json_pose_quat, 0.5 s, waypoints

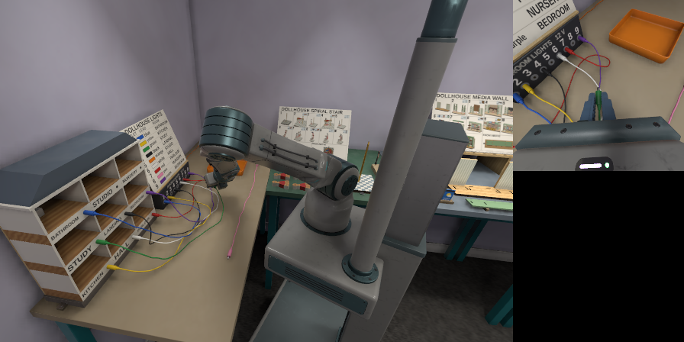R 541 -4 871, 61 -33 -72, -47 -88 1, 11. Base. Camera -57 652 1426, 45 -75 -49, -86 -52 2
{"arm": {"position": [0.541, -0.004, 0.871], "rotation": [0.093, 0.900, -0.224, 0.363], "gripper": 0.011}, "base": [0.000, 0.000, 0.000]}

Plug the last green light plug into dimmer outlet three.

{"arm": {"position": [0.607, 0.067, 0.854], "rotation": [-0.023, 0.925, 0.063, 0.374], "gripper": 0.000}, "base": [0.000, 0.000, -0.001]}
